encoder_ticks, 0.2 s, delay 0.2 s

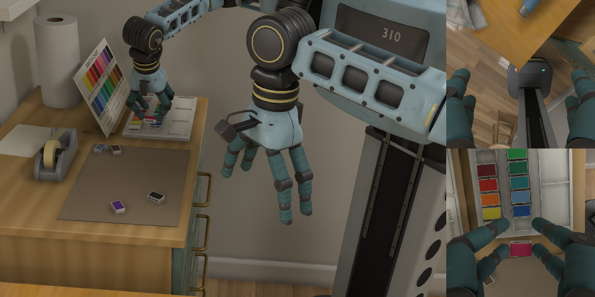R joints 107 101 -121 120 -108 94 63, 291 -480 875, -21 -21 -96, -74 68 1, 25, tips 19 -20 131, 19 21 131, -19 22 132, -19 -22 131. L joints 96 35 -83 106 -82 98 -18, 431 92 1027, 0 0 -100, 0 -100 0, 112, tips 19 66 131, 19 -66 131, -19 -66 131, -19 66 131. Torso joints 685. Base. Camera 872 551 1446, -54 -68 -49, -80 59 6
3267,3200,666,3410,824,3122,2769,25,19,-20,131,19,21,131,-19,22,132,-19,-22,131,3140,2446,1098,3255,1110,3165,1842,112,19,66,131,19,-66,131,-19,-66,131,-19,66,131,685,0,0,2048

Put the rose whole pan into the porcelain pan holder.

3250,3332,700,3288,748,3070,2493,25,19,-20,131,19,21,131,-19,19,131,-19,-17,130,3140,2446,1097,3254,1109,3164,1841,112,19,66,131,19,-66,131,-19,-66,131,-19,66,131,685,0,0,2048
